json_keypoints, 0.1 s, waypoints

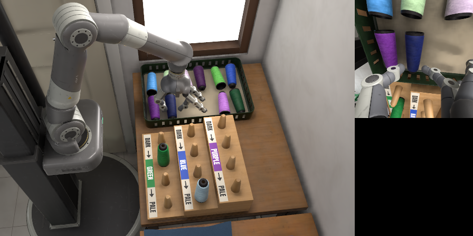R 450 128 65, -8 -11 -99, 100 0 -8, 42, tips 0 -35 175, 30 124 157, 0 30 177, -30 122 160. Base. Camera 360 -745 1243, 7 57 -82, 99 -11 1
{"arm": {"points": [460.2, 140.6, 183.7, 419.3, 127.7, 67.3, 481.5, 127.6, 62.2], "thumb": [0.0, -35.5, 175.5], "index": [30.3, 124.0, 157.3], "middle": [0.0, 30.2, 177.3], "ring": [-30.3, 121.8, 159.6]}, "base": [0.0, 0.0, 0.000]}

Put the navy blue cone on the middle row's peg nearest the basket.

{"arm": {"points": [457.3, 136.8, 152.2, 415.2, 124.4, 35.8, 480.6, 123.5, 30.7], "thumb": [0.0, -35.5, 176.2], "index": [30.3, 125.5, 156.8], "middle": [0.0, 33.4, 178.3], "ring": [-30.3, 125.6, 155.9]}, "base": [-0.5, 0.0, 0.000]}
